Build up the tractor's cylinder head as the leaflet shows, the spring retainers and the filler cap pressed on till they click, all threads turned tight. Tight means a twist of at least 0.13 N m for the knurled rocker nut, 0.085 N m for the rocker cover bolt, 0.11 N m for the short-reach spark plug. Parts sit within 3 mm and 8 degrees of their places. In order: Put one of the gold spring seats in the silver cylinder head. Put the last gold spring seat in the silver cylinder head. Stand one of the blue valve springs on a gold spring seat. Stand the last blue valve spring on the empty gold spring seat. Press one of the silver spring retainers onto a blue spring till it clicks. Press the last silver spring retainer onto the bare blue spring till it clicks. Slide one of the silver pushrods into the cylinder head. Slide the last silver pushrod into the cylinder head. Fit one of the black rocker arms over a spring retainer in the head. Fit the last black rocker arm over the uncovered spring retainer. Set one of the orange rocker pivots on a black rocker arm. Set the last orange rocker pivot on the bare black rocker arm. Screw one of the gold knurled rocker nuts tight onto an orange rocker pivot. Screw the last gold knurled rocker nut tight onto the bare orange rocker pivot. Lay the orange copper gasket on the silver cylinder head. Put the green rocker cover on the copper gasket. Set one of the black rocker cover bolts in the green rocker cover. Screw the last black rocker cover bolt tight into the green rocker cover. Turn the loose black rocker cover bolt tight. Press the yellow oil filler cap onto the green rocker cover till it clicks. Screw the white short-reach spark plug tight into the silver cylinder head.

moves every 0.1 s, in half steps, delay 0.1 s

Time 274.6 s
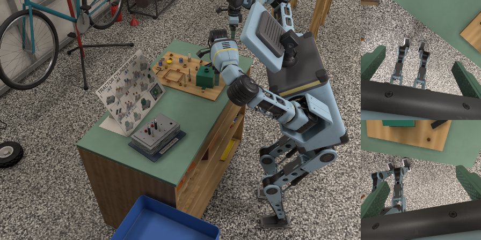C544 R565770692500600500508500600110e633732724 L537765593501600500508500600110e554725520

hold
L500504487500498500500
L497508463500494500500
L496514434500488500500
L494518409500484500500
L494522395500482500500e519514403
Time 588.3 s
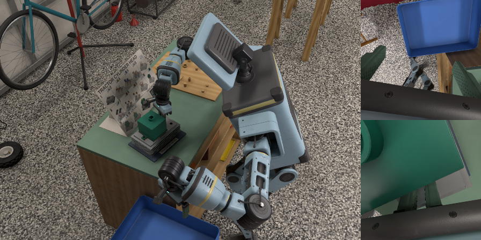C544 R466826579492599491437502578013e499763655 L486786431500600500435500576110e552764409

R497500501508390511500e500496500
R497500501509396509500
R497498501506434505500
R500498500501482503487
R502500501497542496500
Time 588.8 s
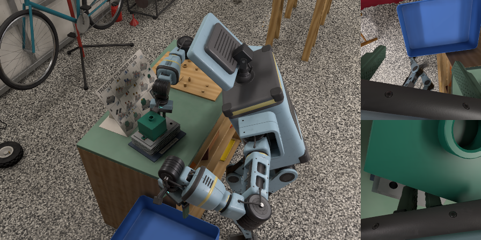C544 R465826579492599491401493509013e499762655 L486786431500600500435500576110e552764409

R503502499493588492500e500498500
R504502500492608489500
R503502499492612489500
R504500497490612489500e499502497
R501500498492604489500
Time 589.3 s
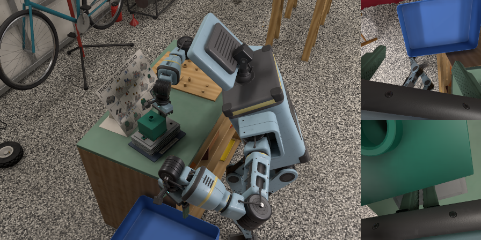C544 R466826579492599491440502580008e500763655 L486786431500600500435500576110e552764409

R500500500494568493500
R499500502498518499510
R498502504503458504505
R496502505507412508500e500496500
R496500503508392511500
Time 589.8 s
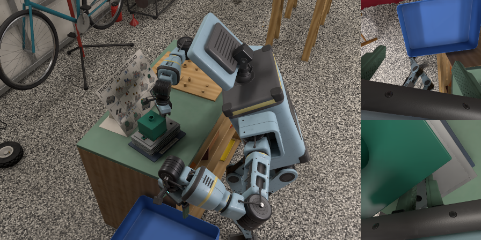C544 R466826579492599491454505589013e500763655 L486786431500600500435500576110e552764409

R497498501508390511500
R497500501508388511500e500496500
R495500502508394511500
R497500501506434507500
R500500500502484501487
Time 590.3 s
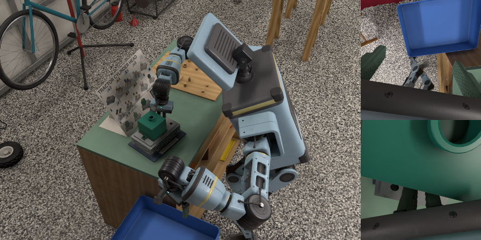C544 R465826579492599490401493510013e500762655 L486786431500600500435500576110e552764409

R503500499497542496500
R503500499493586492500e499496497
R504500497492608489500
R503500499492612489500
R503500499490612489500e500502500
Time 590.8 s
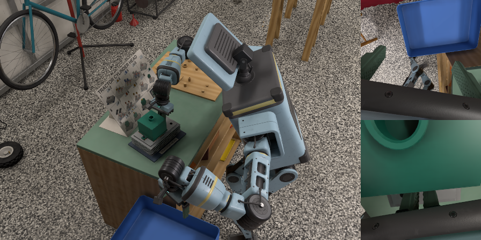C544 R466826579492599491425500566008e499762655 L486786431500600500435500576110e552764409

R501500498492606489500
R500500500494566493500
R499500502498518499510
R498500504503458504505
R498502504507412508500e502496501
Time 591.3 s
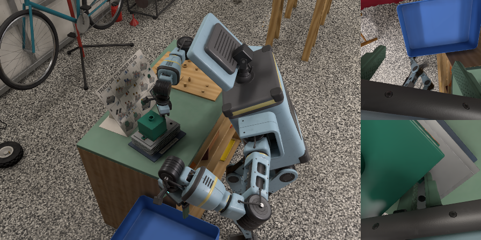C544 R466826579492599491463506593013e499763655 L486786431500600500435500576110e552764409

R496500503508392511500
R496500503508388511500
R496502503509388509500e501498503
R497500501508398511500
R498500499506434507500
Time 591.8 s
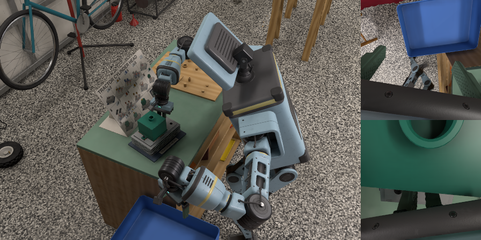C544 R465826579492599490404495528013e500762655 L486786431500600500435500576110e552764409

R500500500502482501487
R503498499497542496500
R503500499493588492500e500498500
R504500497492608489500
R504500497492610489500
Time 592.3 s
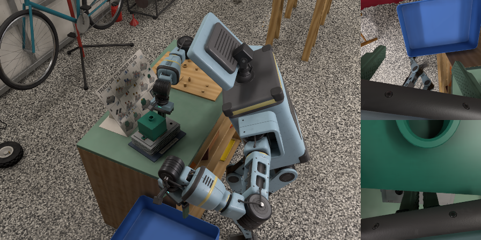C544 R466826579492599491413498549008e500762655 L486786431500600500435500576110e552764409

R504500497490612489500e500500500
R501500498489604490500
R500500500494566493500
R499500502499526497500
hold
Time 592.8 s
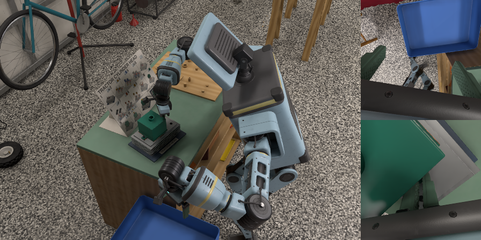C544 R466826578492599491475507597008e499763655 L486786431500600500435500576110e552764409

hold
R498500504505454504510
R497500505507408508505e501496503
R496500505508388511500
R496500503508386511500
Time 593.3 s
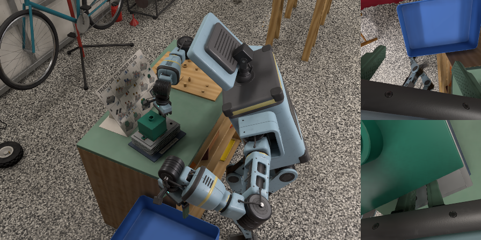C544 R466826579492599491438503578013e500762655 L486786431500600500435500576110e552764409

R497500501510388511500e500496500
R497500501508396511500
R498500499506434507500
R499500502502482501487
R502500501497542496500
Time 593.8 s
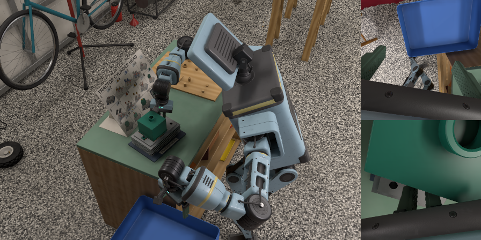C544 R465826579492599491401493509013e500762655 L486786431500600500435500576110e552764409

R503500499493588492500e500496500
R504500497492608489500
R504500497490612489500
R502500496490612489500e500502500
R501500498492606489500
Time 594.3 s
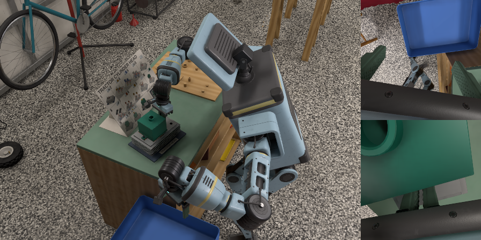C544 R466826579492599491439503579008e500763655 L486786431500600500435500576110e552764409

R500500500494568493500
R499500502498518499510
R498500504503460504504
R496500505507414508500e502494501
R496502503508392511500
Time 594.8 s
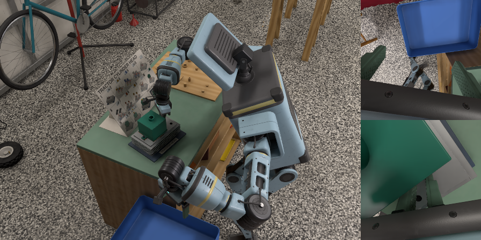C544 R466826579493599491454505589012e499763655 L486786431500600500435500576110e552764409

R497500501508390511500
R499502502508388511500e500498500
R497498501508396511500
R497500501506434507500
R498500499502484501488
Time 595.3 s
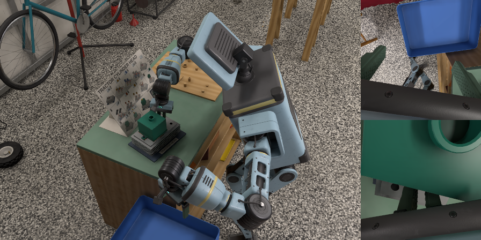C544 R465826579492599490401493510012e500762655 L486786431500600500435500576110e552764409

R502500501497542496500
R504500500493586492500e500498500
R505500498492608489500
R504500497492612489500
R502500496492612489500e498500499
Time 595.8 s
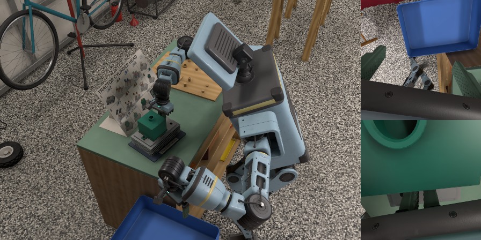C544 R466826579492599491425500566009e500762655 L486786431500600500435500576110e552764409

R501500498492604489500
R500500500494566493500
R499500502498518499510
R496500503502460505504
R496500503507414508500e502494501
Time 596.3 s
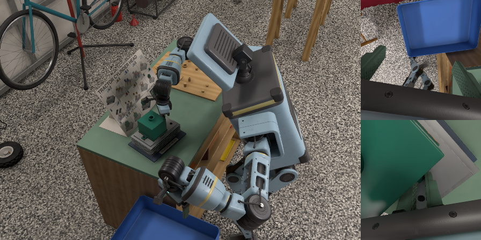C544 R466826579492599491470506595018e499763655 L486786431500600500435500576110e552764409

R496500503508392511500
R497500501508390511500
R499504502509388509500e500498500
R496500500508396511500
R497498501506434507500
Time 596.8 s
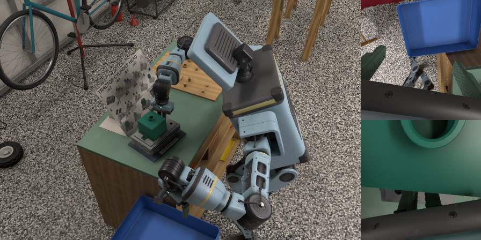C544 R465826579492599490402494520012e500762655 L486786431500600500435500576110e552764409

R500500500502482501488
R502500501497542496500
R503500499493588492500e500498500
R504500500492608489500
R504500497492612489500
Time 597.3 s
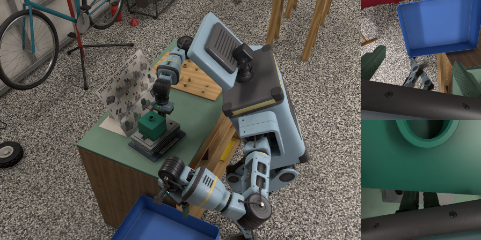C544 R466826579492599490413498549009e500762655 L486786431500600500435500576110e552764409

R502500496492612489500e498500499
R501500498491606491500
R500500500494566493500
R499500502499518497510
R496500503503460504504
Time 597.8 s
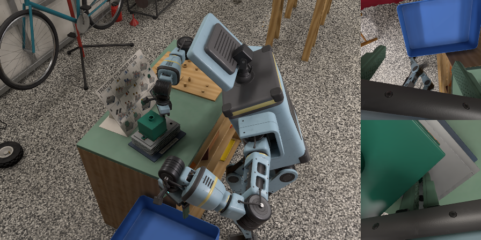C544 R466826578492599491473507596010e499763655 L486786431500600500435500576110e552764409

R496500503507414510500e502494501
R496500503508392511500
R496500503508390511500
R498502504509388509500e500498500
R497500501508396511500
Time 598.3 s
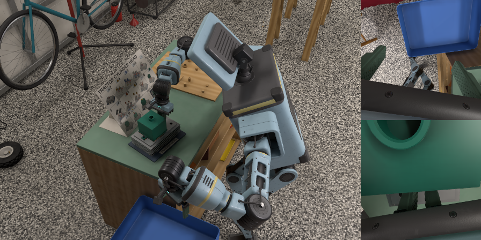C544 R466826579492599490412498547012e500763655 L486786431500600500435500576110e552764409

R498500499506434507500
R500500500502484501488
R500500500497542496500
R503500499493588492500e500498500
R504500497492608489500
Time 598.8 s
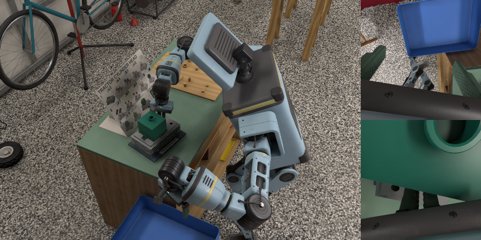C544 R466826579492599490408497539009e500762655 L486786431500600500435500576110e552764409

R504500497492612489500
R504500497492612489500e500500500
R501500498491606491500
R500500500494566495500
R499500502499518497510
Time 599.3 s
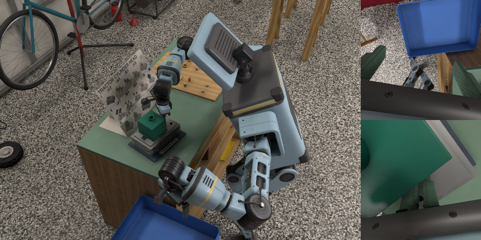C544 R466826578492599491471507595008e499762655 L486786431500600500435500576110e552764409

R498500504503460504504
R497500505507414508500e501494503
R496500503508392511500
R497500501508388511500
R497500501508388511500e499496497
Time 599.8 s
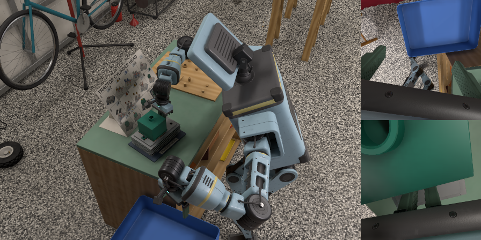C544 R466826579492599490417499555012e500763655 L486786431500600500435500576110e552764409

R496500503509396509500
R497500501506436507500
R498500499503476504500
hold
hold
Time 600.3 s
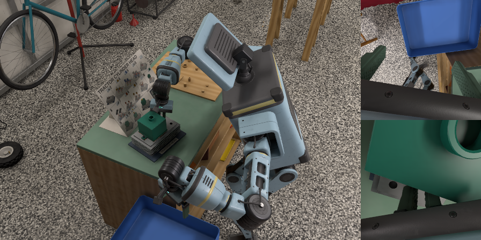C544 R465826579492599491401493508012e500762655 L486786431500600500435500576110e552764409

hold
R503500499495546496488
R504500500493592492500e500498500
R504500500492610489500
R504500497490612489500
R502500496490612489500e499500497
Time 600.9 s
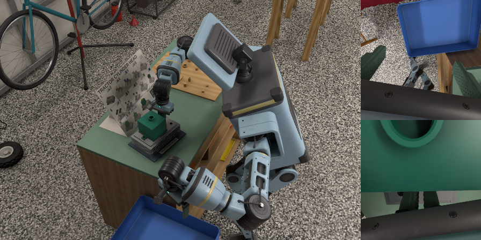C544 R466826579492599491418499558009e499762655 L486786431500600500435500576110e552764409

R501500498492604489500
R500500500494566493500
R499502502498520499510
R498502504505460504505
R498500504507414508500e500496500
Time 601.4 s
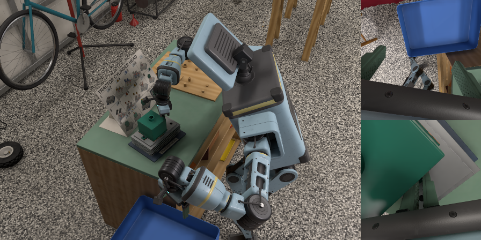C544 R466826579492599491470507595018e499763655 L486786431500600500435500576110e552764409

R497500501508392511500
R496500503508388511500
R496500503508388511500e502496501
R495500502508396511500
R498500499506436507500
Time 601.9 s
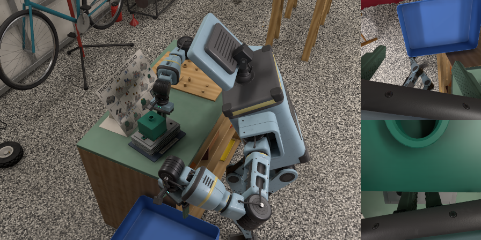C544 R466826579492599490407496536013e500762655 L486786431500600500435500576110e552764409

R501502498502484501487
R503498499497542496500
R504500500493588492500e500498500
R504500500492608489500
R504500497490610489500
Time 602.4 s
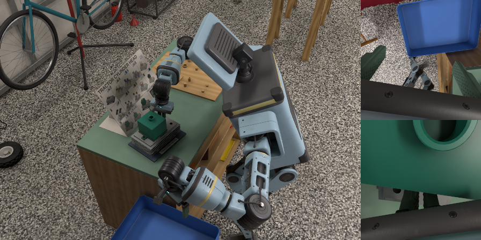C544 R466826579492599491408496540009e500762655 L486786431500600500435500576110e552764409

R502500496490614489500e500500500
R501500498492606489500
R500500500494566493500
R499500502498518499510
R498500504505460504505
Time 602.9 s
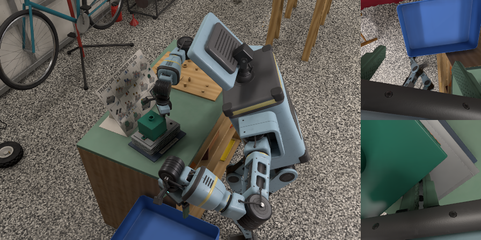C544 R466826578492599490474507596008e500763655 L486786431500600500435500576110e552764409

R498500504507414508500e500496500
R496500503508392511500
R496500503508388511500
R496500503508388511500e500496500
R496500500508396511500
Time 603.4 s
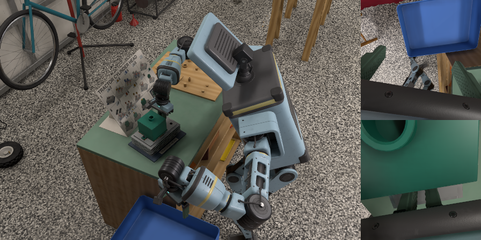C544 R466826579492599490412498547013e500762655 L486786431500600500435500576110e552764409

R497500501506434507500
R500500500502482501487
R502500501497542496500
R503500499493588492500e499496497
R504500497492608489500
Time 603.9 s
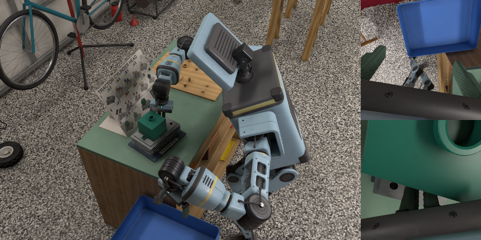C544 R465826579492599491403494522008e500762655 L486786431500600500435500576110e552764409

R504500497492612489500
R502500496492612489500e500502500
R501500498492606489500
R500500500494568493500
R499500502496526498500
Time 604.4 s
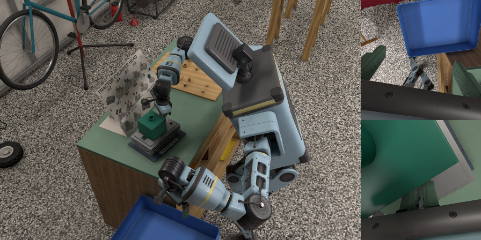C544 R466826578492599491465506593008e499762655 L486786431500600500435500576110e552764409

hold
hold
R499500502500500500510
R499500502500500500506
hold
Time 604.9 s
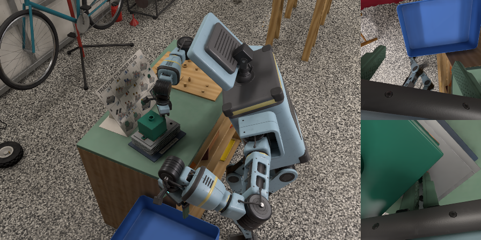C544 R466826578492599490476507597018e500763655 L486786431500600500435500576110e552764409

hold
hold
R500500500502492501500
R499498502502484501500
R499494502502476501500
